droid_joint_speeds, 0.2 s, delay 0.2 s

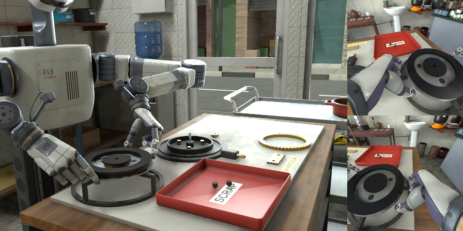R joints 90 72 -102 129 55 -37 87, 483 -163 74, 1 58 -82, 100 -2 0, 54, tips 15 -1 125, 15 94 125, 7 44 74, -10 40 67, -21 39 59. L joints 82 46 -95 135 32 -68 124, 465 35 74, 11 -56 -82, -98 -19 0, 55, tips 15 1 125, 15 -95 125, 6 -44 74, -10 -40 66, -21 -39 59. Torso joints 644. Base. Camera 1190 -592 406, -67 71 -23, 73 68 -3

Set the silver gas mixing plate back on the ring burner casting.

[-0.08, -0.12, 0.05, 0.05, -0.25, -0.10, 0.24, 0.43, 0.000, 0.000, 0.000, 0.000, 0.000, 0.000, 0.000, 0.000, 0.000, 0.000, 0.000, 0.000, 0.000, 0.000, 0.000, 0.03, -0.14, -0.06, -0.05, -0.04, -0.05, 0.10, 0.43, 0.000, 0.000, 0.000, 0.000, 0.000, 0.000, 0.000, 0.000, 0.000, 0.000, 0.000, 0.000, 0.000, 0.000, 0.000, 0.005, 0.000, 0.000, 0.00]
